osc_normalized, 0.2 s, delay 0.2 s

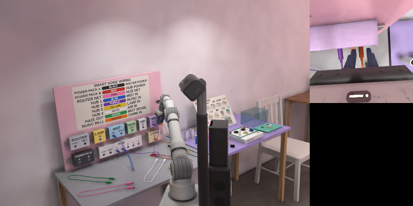R 365 -724 954, 30 -24 -93, -64 -77 -1, 26. Base. Camera -231 1455 1691, 27 -93 -25, -96 -26 -6

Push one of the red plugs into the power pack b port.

[-0.042, 0.056, 0.093, -0.001, -0.001, 0.013, 0.67, 0.000, 0.000, 0.000]
